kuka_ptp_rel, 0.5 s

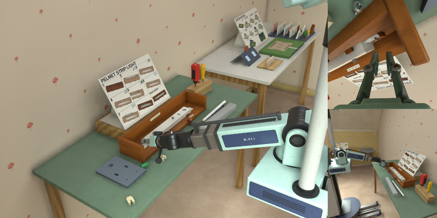R joints -14 71 31 49 -68 -25 -76, 745 86 79, 88 -18 -44, 37 84 39, 16. Torso joints 661. Base. Camera -223 1178 1107, 53 -68 -50, -81 -59 -5

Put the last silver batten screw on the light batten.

PTP_REL {A1 1.16, A2 6.38, A3 5.2, A4 4.8, A5 33.86, A6 -14.08, A7 6.02}
GRIP(26.5)
